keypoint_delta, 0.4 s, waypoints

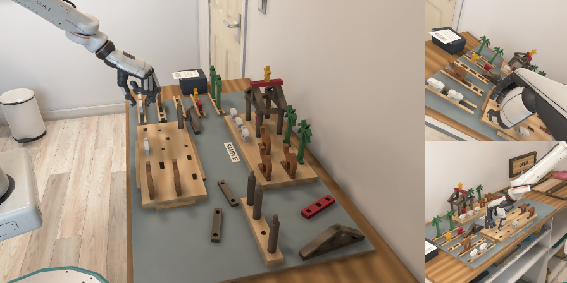R -255 501 1040, 0 100 0, 98 0 19, 28, tips 21 42 177, 34 91 178, 9 91 178, -14 57 94, -30 55 84. Base. Camera 630, -1 54 84, 100 1 0

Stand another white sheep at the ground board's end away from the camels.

R474505594506500504498500500t500500500i500500500m500500500r500500500l500500499 B500500500
